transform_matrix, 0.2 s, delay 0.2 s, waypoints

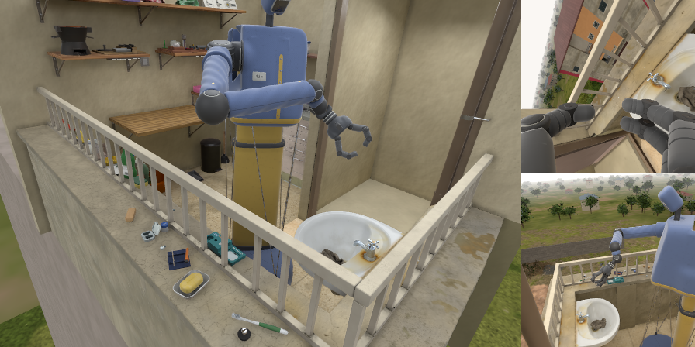R 552 352 1228, 45 67 -59, -7 -64 -77, 38, tips 0 -31 159, 15 30 160, -15 30 160. Base. Camera 1724 -235 1693, -89 12 -43, 11 99 5
matrix: 0.889 -0.069 0.452 0.552 -0.388 -0.637 0.666 0.352 0.242 -0.767 -0.594 1.228; gripper: 0.038; thumb: 0.000 -0.031 0.159; index: 0.015 0.030 0.160; middle: -0.015 0.030 0.160
base: 0.000 0.000 0.000

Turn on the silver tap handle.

matrix: 0.806 -0.342 0.483 0.570 -0.591 -0.506 0.628 0.361 0.030 -0.791 -0.611 1.181; gripper: 0.039
base: 0.000 0.000 0.001
